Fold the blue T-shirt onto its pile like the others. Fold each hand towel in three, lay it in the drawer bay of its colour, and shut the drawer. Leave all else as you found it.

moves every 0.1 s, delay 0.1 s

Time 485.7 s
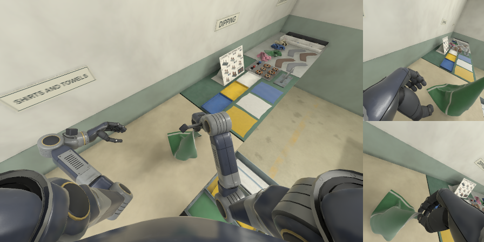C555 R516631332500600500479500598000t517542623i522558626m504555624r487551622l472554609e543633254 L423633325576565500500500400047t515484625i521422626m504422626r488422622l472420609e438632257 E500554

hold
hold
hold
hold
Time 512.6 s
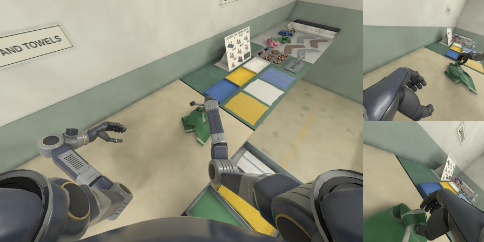C555 R541658394505597524520475595037t515521624i521573626m504573626r487573622l472575609e538624279 L424633325576565500500500400047t515484625i521422626m504422626r488422622l472420609e438632256 E500554

R497481479497505501500
R496493470495508502500
R496500466494508502500
R497502465494508502500
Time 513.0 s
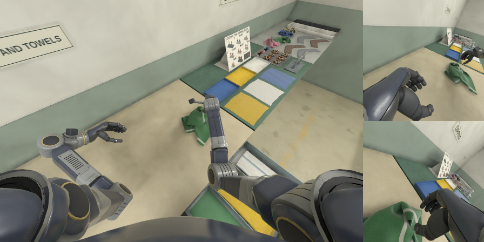C555 R539651385505598520527479594037t515521624i521573626m504573626r487573622l472575609e537626274 L424633325576565500500500400047t515484625i521422626m504422626r488422622l472420609e438632256 E500554

R497502464495507502500
R497501464495506502500
R496502464495506502500
R496503465496507501500
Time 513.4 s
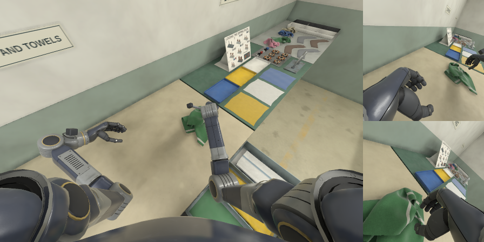C555 R537651369504599512537487592037t515521624i521573626m504573626r487573622l472575609e538630266 L424633325576565500500500400047t515484625i521422626m504422626r488422622l472420609e438632257 E500554

R497503466495507501500
R497502466495507502500
R496503466494508502500
R496507467494509502500
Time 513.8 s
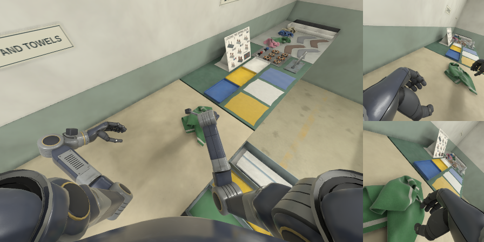C555 R535652354502600506547494588037t515521624i521573626m504573626r487573622l472575609e541632257 L424633325576565500500500400047t515484625i521422626m504422626r488422622l472420609e438632257 E500554

R496517472496508502500
R496526479499507501500
R498532486500506500500
R499533491500505500500
